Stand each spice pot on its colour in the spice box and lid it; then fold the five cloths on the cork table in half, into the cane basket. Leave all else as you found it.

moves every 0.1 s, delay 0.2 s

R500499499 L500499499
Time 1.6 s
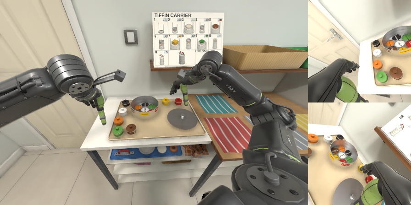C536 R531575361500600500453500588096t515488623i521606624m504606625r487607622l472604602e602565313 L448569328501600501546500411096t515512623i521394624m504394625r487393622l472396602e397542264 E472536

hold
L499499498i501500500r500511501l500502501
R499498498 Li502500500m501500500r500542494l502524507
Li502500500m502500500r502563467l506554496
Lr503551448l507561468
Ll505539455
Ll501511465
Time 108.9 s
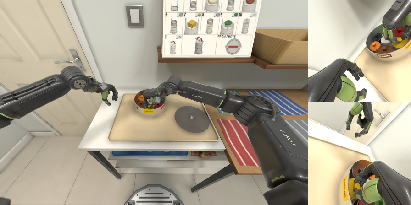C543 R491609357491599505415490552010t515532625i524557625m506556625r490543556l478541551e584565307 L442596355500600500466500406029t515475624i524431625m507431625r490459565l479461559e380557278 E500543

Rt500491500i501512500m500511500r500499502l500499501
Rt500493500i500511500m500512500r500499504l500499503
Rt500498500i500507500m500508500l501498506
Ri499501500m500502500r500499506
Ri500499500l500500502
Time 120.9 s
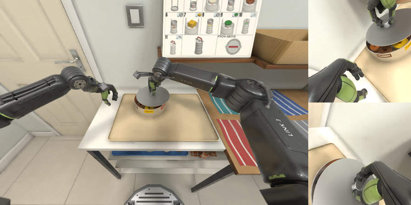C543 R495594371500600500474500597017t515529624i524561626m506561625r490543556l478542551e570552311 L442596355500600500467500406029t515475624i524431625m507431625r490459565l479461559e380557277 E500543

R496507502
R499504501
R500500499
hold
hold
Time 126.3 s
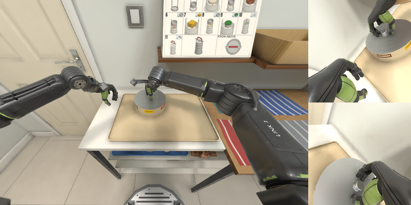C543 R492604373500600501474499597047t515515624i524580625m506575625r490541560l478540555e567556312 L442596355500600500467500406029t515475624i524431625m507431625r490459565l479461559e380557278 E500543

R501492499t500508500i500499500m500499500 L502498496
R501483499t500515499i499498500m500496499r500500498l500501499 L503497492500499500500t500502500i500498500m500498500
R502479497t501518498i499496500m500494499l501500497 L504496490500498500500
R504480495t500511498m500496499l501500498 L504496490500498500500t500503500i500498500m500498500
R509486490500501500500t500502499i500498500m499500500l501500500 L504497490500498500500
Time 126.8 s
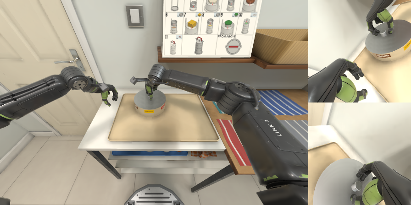C543 R492600372500600500474500597037t515523624i523577625m506573624r490540564l479539558e567554312 L442595353500600500467500405032t515477624i524430625m507429625r490459565l479461559e380557277 E500543

R514491485t499491501i500502500m500505501r500500502l500500502 L504497490t500503500i500497500m500497500
R518495482500501500500t499486502i501504500m500507501 L504496489500498500500i500498500
R519496480500501500500t499487502i501505501m500507501l500500502 L504496488t501503500i500497500m500497500
R520496478499501500500t500492501r500500502 L505496488500498500500
R520496476499501500500t500496500i500502500m500503500l500500501 L505496488500498501500t500503500i500497500m500498500
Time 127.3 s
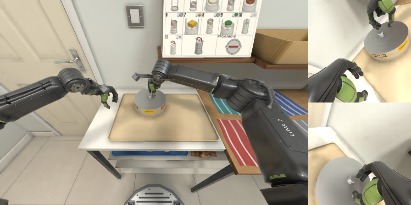C543 R499594366500600501475499597041t515520624i524576625m506576625r490540565l479539558e577551309 L444594348500600500471500404039t514480624i524426625m507426625r490459565l479461559e378556275 E500543

R521496476500502500500 L505496487500498501500
R522496476t500498500i500502500m500502500 L505496487500498500500t500503500i500497500m500497500
R523496475499501500500 L505496486500497500500
R523496475499501500500t500498500i500502500m500502500 L505496486500497500500t500503500i500497500m500497500
R522496476499501500500 L505496487500498500500
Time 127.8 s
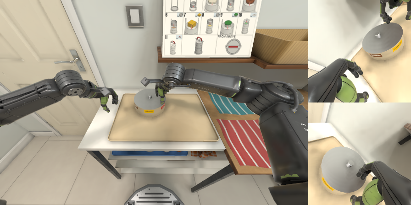C543 R510593353500600501478499598051t515514624i524580625m506580625r490540566l479539560e591550304 L446592341500600500475500403046t515484624i524422625m507423625r490459565l479461559e377556274 E500543

R521496477499501500500t500498500i500501500m500502500 L505496487500498500500t500503500i500497500m500497500
R520497477500501500500i500501500 L504497487500498500500
R519497478500502500500t500498500i500502500 L504497488500498500500t500502500i500498500m500498500
R518496480m500501500 L504496489500498500500
R517496481m500501500 L504496490t500502500i500498500m499498500
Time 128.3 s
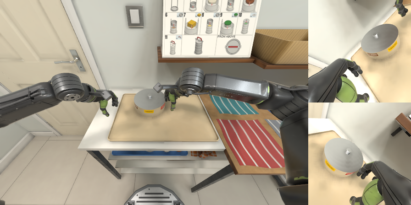C543 R521591341500600501480499598056t515512624i524582625m506582625r490540566l479539560e603550297 L448591335500600500479501402053t515487624i524419625m507419625r490459565l479461559e377555273 E500543

R516497482499501500500m500501500 L504497490500499500500
R515498483t500499500i500501500m500501500 L503497491500498500500t500503500i500498500m500498500
R514498483m500501500 L503497491500498500500t500502500
R513497485500501500500 L503497492
R508497491 L502498494
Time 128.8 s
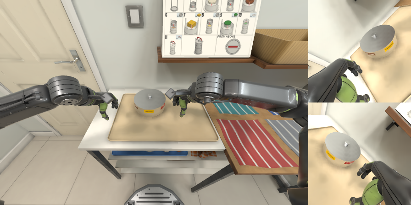C543 R530590331500600500482500598058t515510624i524584625m506584625r490540566l479539560e611550290 L450590330500600501482501402058t515490624i524416625m506417625r490459565l479461559e376555272 E500543

hold
R500499499
hold
E498499
E483497
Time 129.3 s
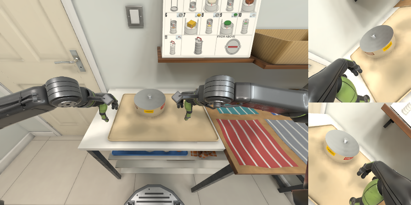C543 R533589328500600500483500599059t515510624i524584625m506584625r490540566l479539560e613549288 L450589328500600500483500401059t515491624i524416625m507416625r490459565l479461559e376554272 E500543

E455493
E420487
E390483
E371479
E366479
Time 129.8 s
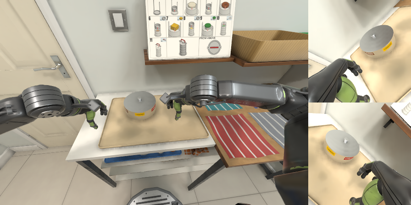C541 R511590332500600500462500592059t515510624i524584625m506584625r490540566l479539560e597550311 L430590314500600500505500400059t515491624i524416625m507416625r490459565l479461559e370555244 E487541

E376480
E399484
E434490
hold
hold
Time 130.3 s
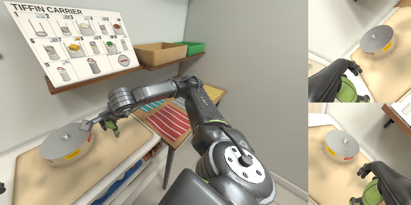C535 R445592316500600500413500550059t515510624i524584625m506584625r490540566l479539560e527553352 L392593253500600500565500424059t515491624i524416625m507416625r490459565l479461559e387558161 E450535

hold
hold
hold
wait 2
B496496500
B487488500
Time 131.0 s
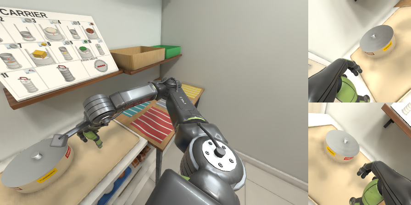C534 R438593312500600500410500543059t515510624i524584625m506584625r490540566l479539560e517553353 L391593245500600500570500429059t515491624i524416625m507416625r490459565l479461559e393558152 E446534

B476478500
B467469500
L506496501 B461463500
B459461501
B461464501
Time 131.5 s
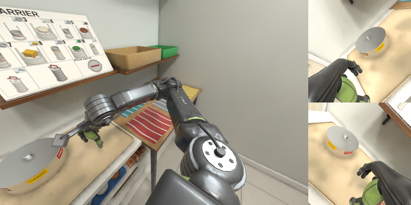C534 R440593312500600500410500543059t515510624i524584625m506584625r490540566l479539560e523553354 L392593245500600501570500429059t515491624i524416625m507416625r490459565l479461559e397558153 E446534

B467470500
B477478500
B488488500
B497495500
B501494500
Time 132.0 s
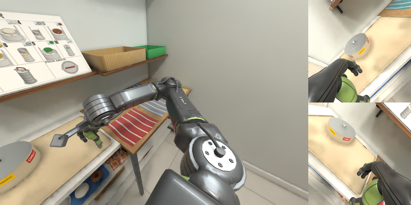C534 R438592311499600500410499543059t515510624i524584625m506584625r490540566l479539560e515553353 L390592244499600500570501429059t515491624i524416625m507416625r490459565l479461559e391558152 E446534

B501486500
B500476500
L506496503499500501500 B499468500
B499461501
L502499501 B500455501
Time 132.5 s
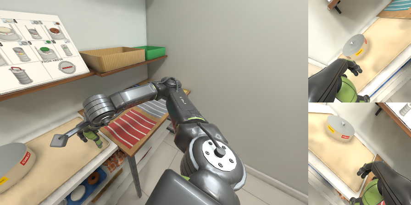C534 R439593312500600500410500543059t515510624i524584625m506584625r490540566l479539560e521553356 L391593245500600501570500429059t515491624i524416625m507416625r490459565l479461559e395558155 E446534

B500449501
B500445501
B500440501
B500437501
B500435501
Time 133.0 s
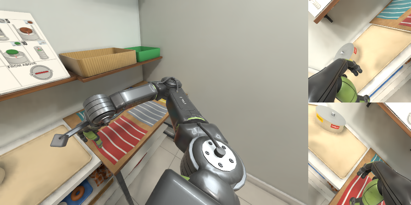C534 R439593312500600500410500543059t515510624i524584625m506584625r490540566l479539560e520553357 L391593245500600500570500429059t515491624i524416625m507416625r490459565l479461559e395558156 E446534

B500433501
B500432501
B500433501
B500435501
B500438501
